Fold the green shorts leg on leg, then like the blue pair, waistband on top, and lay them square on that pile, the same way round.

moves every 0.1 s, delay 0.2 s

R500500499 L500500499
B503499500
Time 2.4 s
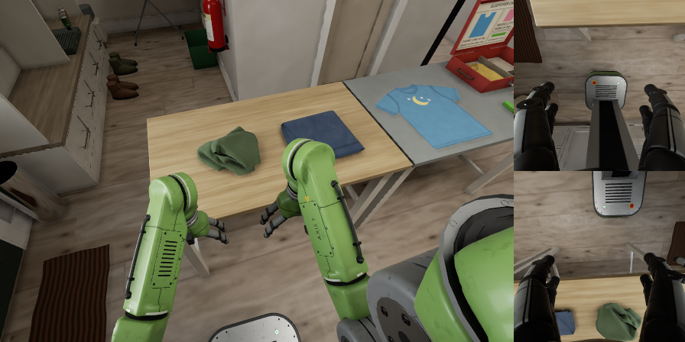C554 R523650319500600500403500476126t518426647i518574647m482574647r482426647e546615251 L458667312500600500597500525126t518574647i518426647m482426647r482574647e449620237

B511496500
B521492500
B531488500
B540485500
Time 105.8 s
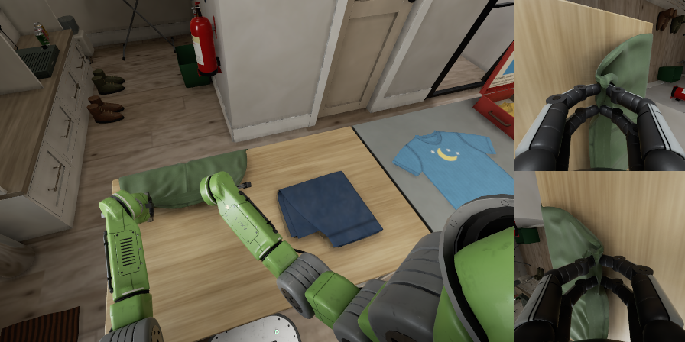C554 R472691367495587550523549416000t518491644i518507643m482507643r482491644e526637277 L403691349480587546480450585000t519510645i518494642m482492643r482508644e443641248

hold
hold
hold
hold
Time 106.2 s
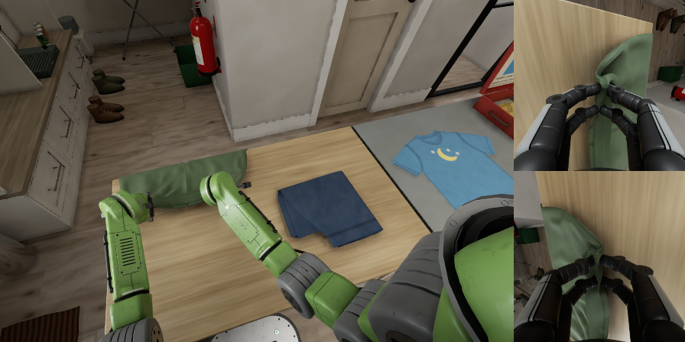C554 R472691367495587550523549416000t518491644i518507643m482507643r482491644e526637277 L403691349480587546480450585000t519510645i518494642m482492643r482508644e443641248

hold
R503499495499500500500 L502499495499500499500
R504500490498500500500 L504499490498500499500
R505501485497500500500 L505500485497500499500
R506500481496500500500 L506501480496500498500
R508501478494500500500 L507501477495500498500
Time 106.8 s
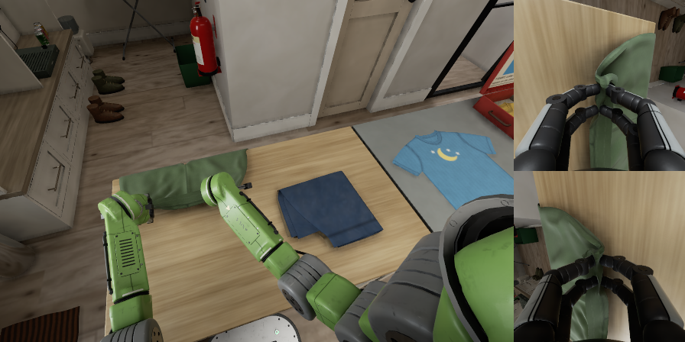C554 R472691365495587549523548416000t518491644i518507643m482507643r482491644e527637276 L403691347481587545480452585000t519510645i518494642m482492643r482508644e443641247

R509502476494500499500 L508501476495500498500
R508501475494500499500 L508501476495500498500
R508502475494500499500 L508502475494500498500
R507502476494500500500 L508501475494500497500
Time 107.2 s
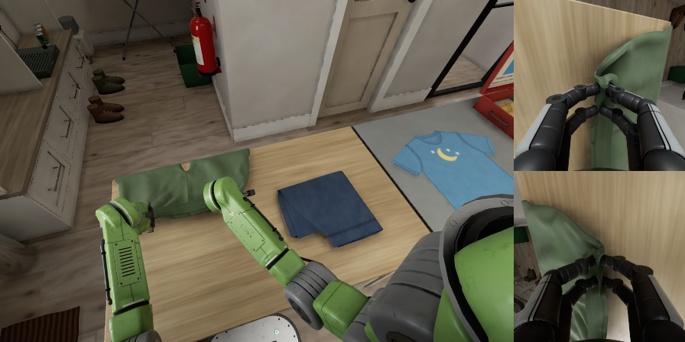C554 R475692356496591542524542412000t518491644i518507643m482507643r482491644e530638272 L406692338483591539479458588000t519510645i518494642m482492643r482508644e445641242

R508502475493500500500 L507501475494500497500
R508501475493500499500m500461470 L507502475494500498500
R507501476494500499500 L507501476494500498500
R507502475494500499500 L507501475494501497500
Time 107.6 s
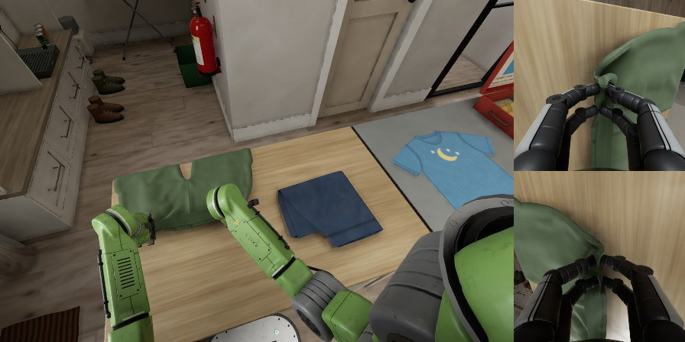C554 R478693345496594534524534409000t518492644i518507643m482507644r482491644e533639268 L409693327487594531477466591000t519510645i518494642m482492643r482508644e447641237

R507502475494500499500 L507502475494500497500
R507502475494500499500 L507501475495500498500
R507501475495500500500 L507501475495500498500
R507501475496500500500 L507502475496500498500
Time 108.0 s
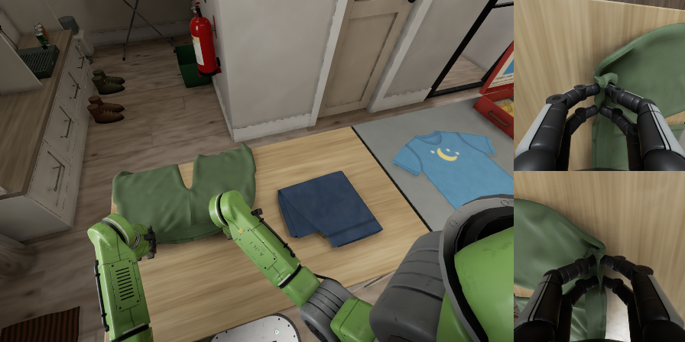C554 R481694334497597525524525406000t518492644i518507643m482507644r482491644e537639264 L412694317491597524477475594000t519510645i518494642m482492644r482508644e449640232

R507502475496500499500i500462471 L507502475496500499500
R507502475495500499500 L506501475496500499500
R507501475495500500500 L506501475495500498500
R507501476495500500500 L507502475495500498500
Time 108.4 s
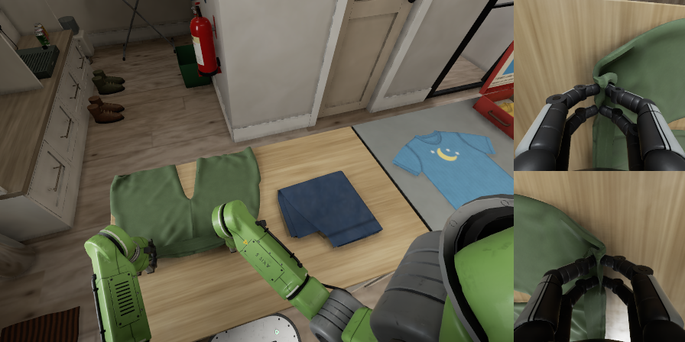C554 R484695324498598519525519405000t518492644i518507643m482508644r482491644e541639259 L415695306493598518476481595000t519510645i518494642m482492644r482507644e452640225

R507502475495500499500 L507502475496500499500
R507502475496500499500 L506501475496500499500
R507501475496500500500 L506501475496500498500
R506501477496500500500 L506501477496500498500m500540470e508499488
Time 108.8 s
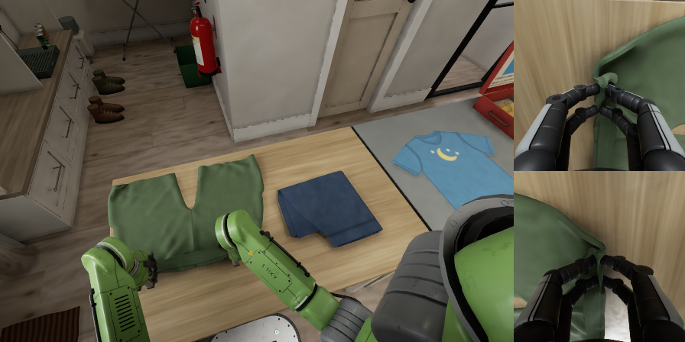C554 R486696313499599512525512404000t518492644i518507643m482508644r482491644e546639255 L418695295495599512476487596000t519510645i518494642m482492644r482507644e455638219

R506501479496500500500e505500497 L506501479496500499500e507503489
R505501484497500500500e508496495 L504501484497500499500e506503492
R503501489498500500500e506496496 L503501488498500499500
R501500494
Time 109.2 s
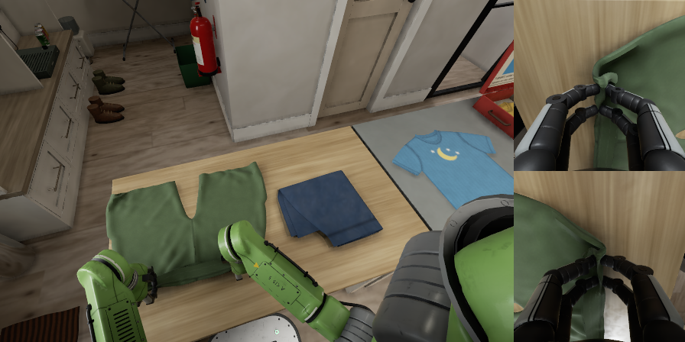C554 R489695303499600507525507403000t518492644i518507643m482508644r482491644e550638252 L420695286497600507476493597000t519510645i518494642m482492644r482507644e458637214

L501500498
hold
hold
R501500499
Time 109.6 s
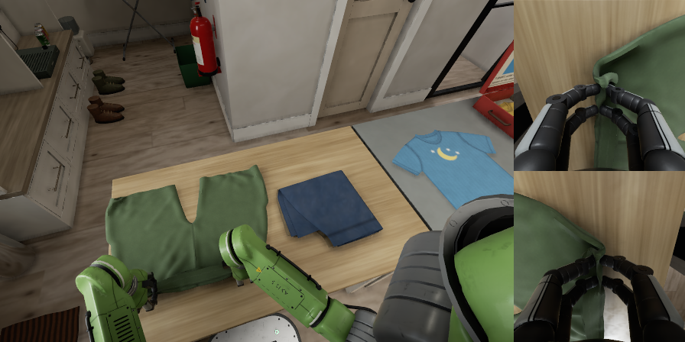C554 R490696300499600505525506403000t518492644i518507643m482508644r482491644e552637251 L421696282498600505476494597000t519510645i518494642m482492644r482507644e460637212

R501500499
hold
L499500500
hold
L500500499
hold
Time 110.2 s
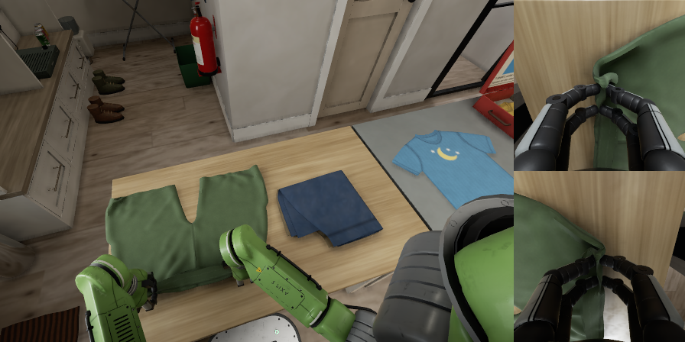C554 R490696300499600505525505403000t518492644i518507643m482508644r482491644e552637251 L420696283498600505476495597000t519510645i518494642m482492644r482507644e460637213

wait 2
Rt500523486i500467477m500466476r500535475 Lt500475485i500532478m500534476r500466476
Rt500498499i500494497m500493496r500508495 Lt500500498i500505497m500507496r500493496
Rt500467504i500532505m500531504r500470504 Lt500531503i500467505m500469504r500531504
Rt500457503i500546504m500545503r500456503 Lt500542502i500453504m500455503r500545503
Rt500460501i500547502m500547501r500454501 Lt500539500i500453502m500454501r500547501
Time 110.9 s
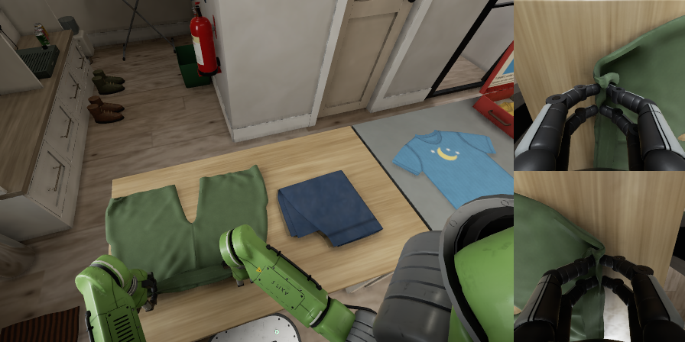C554 R490696300499600505525505403002t518489644i518507643m482508644r482491644e552637251 L420696282498600505476495597003t519513645i518494643m482491644r482508644e460637212

Rt500482498i500524498m500525498r500475498 Lt500518499i500475499m500476499r500525499
Rt500495499m500508498r500492498 Lt500504500i500492499m500492499r500508499
Rr500499500
Rm500499500 Lt500499500m500501500
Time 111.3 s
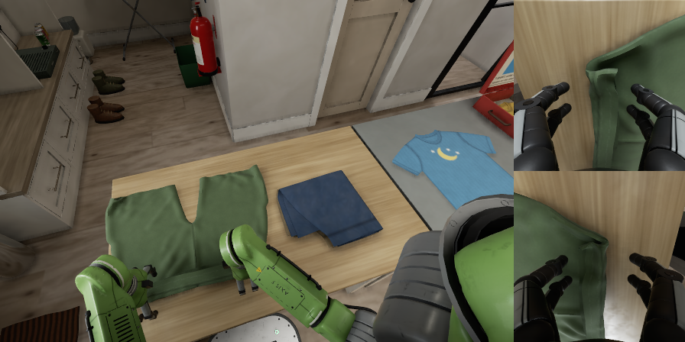C554 R490696300499600505525505403091t518446646i518553647m482554646r482447646e552637251 L420696282498600505476495597091t519554646i518447647m482447647r482554647e460637213

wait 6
R500500500
R499500500
R499500500
hold
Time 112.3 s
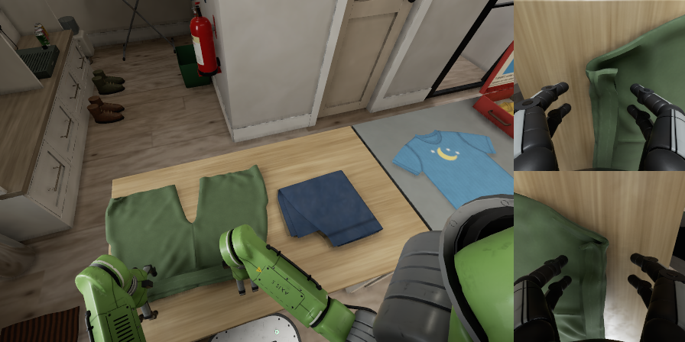C554 R490696300499600505525505403091t518446646i518553646m482553646r482446647e552637251 L420696282498600505476495597090t519553647i518447647m482447647r482554647e460637213

R500500500
hold
Re500493500 Le500493500
R500501501499500500500 L501501502499500500500
R498504503497500499500 L501504504497500499500
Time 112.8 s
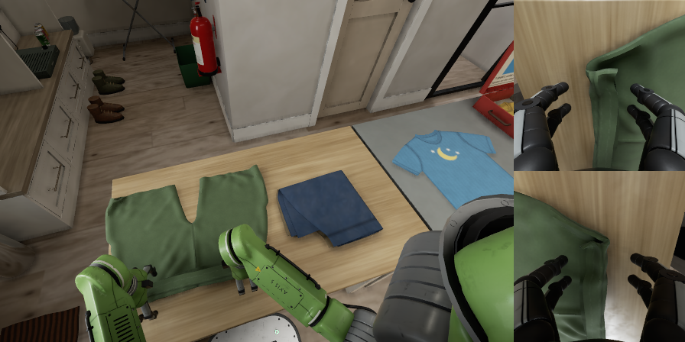C554 R489696300499600505525505403091t518446646i518553646m482553646r482446647e552637251 L420696282498600505476495597090t519553647i518447647m482447647r482554647e460637213

R497506504495500499500 L501506505495500498500
R496505504494500499500 L501505506494500498500
R497505502492500498500 L501505504492500498500
R499503500492500498500 L501503501492500498500
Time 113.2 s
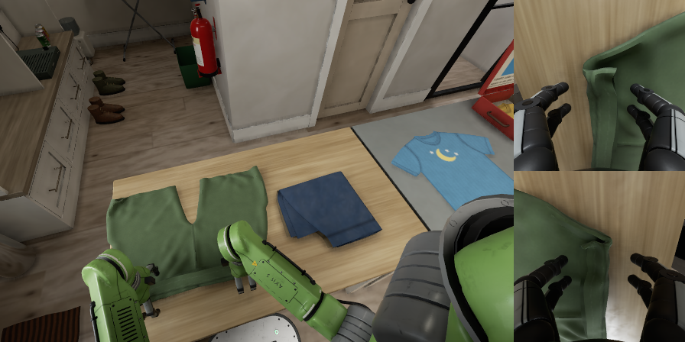C554 R488700301500600500525500403091t518446646i518554646m482553646r482446647e549638253 L421699284500600500476500597090t519553647i518447647m482447647r482553647e457638216

R501500495493500498500 L503501495493500498500
R504499488493500498500 L504500488493500498500
R505499485494500499500 L504498485494500498500
R505499484495500499500 L505498483495500499500
